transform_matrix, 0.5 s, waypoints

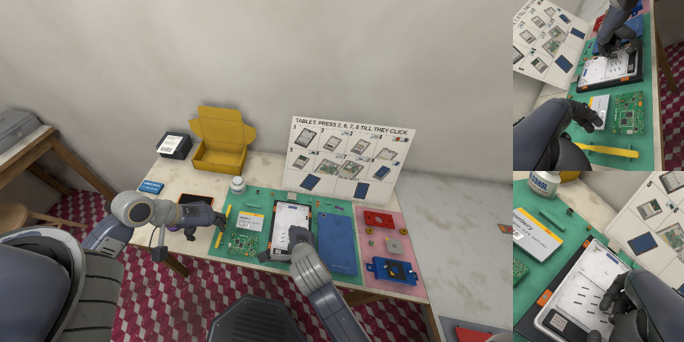R 337 -61 35, 3 0 -100, 100 3 3, 14, tips 17 26 107, 17 67 107, 6 43 74, -10 40 66, -22 39 59. L 305 202 118, -1 0 -100, -55 83 1, 74, tips 15 -2 124, 24 -91 126, 7 -91 125, -10 -40 66, -21 -39 60. Base. Camera 106 15 696, 62 11 -78, 18 -98 0
right matrix: -0.029 0.999 0.028 0.337 1.000 0.029 0.002 -0.061 0.002 0.028 -1.000 0.035; gripper: 0.014; thumb: 0.017 0.026 0.107; index: 0.017 0.067 0.107; middle: 0.006 0.043 0.074; ring: -0.010 0.040 0.066; little: -0.022 0.039 0.059
left matrix: -0.832 -0.555 -0.006 0.305 -0.555 0.832 0.002 0.202 0.003 0.005 -1.000 0.118; gripper: 0.074; thumb: 0.015 -0.002 0.124; index: 0.024 -0.091 0.126; middle: 0.007 -0.091 0.125; ring: -0.010 -0.040 0.066; little: -0.021 -0.039 0.060
base: 0.000 0.000 0.000

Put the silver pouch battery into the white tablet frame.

right matrix: -0.424 0.905 -0.008 0.364 0.906 0.424 -0.003 -0.132 0.001 -0.009 -1.000 0.065; thumb: 0.017 0.026 0.106; little: -0.021 0.039 0.060
left matrix: -0.445 -0.896 -0.004 0.362 -0.896 0.445 -0.004 0.144 0.005 0.002 -1.000 0.082; gripper: 0.073; thumb: 0.015 -0.003 0.124; ring: -0.010 -0.041 0.066; little: -0.021 -0.040 0.059
